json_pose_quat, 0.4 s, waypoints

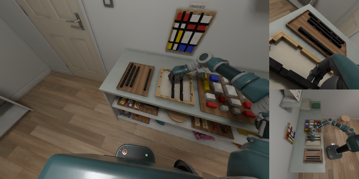R 594 -226 54, 1 1 -100, 18 98 1, 11, tips 15 33 124, 24 59 126, 7 60 125, -10 43 56, -22 42 51. Base. Camera 126 5 555, 58 7 -81, 12 -99 0
{"arm": {"position": [0.594, -0.226, 0.054], "rotation": [0.004, 0.088, 0.996, 0.007], "gripper": 0.011, "thumb": [0.015, 0.033, 0.124], "index": [0.024, 0.059, 0.126], "middle": [0.007, 0.060, 0.125], "ring": [-0.010, 0.043, 0.056], "little": [-0.022, 0.042, 0.051]}, "base": [0.000, 0.000, 0.000]}

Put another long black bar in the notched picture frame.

{"arm": {"position": [0.595, -0.223, 0.051], "rotation": [-0.005, 0.111, 0.994, 0.010], "gripper": 0.000, "thumb": [0.017, 0.047, 0.120], "index": [0.023, 0.052, 0.123], "middle": [0.006, 0.054, 0.123], "ring": [-0.011, 0.042, 0.056], "little": [-0.021, 0.042, 0.051]}}
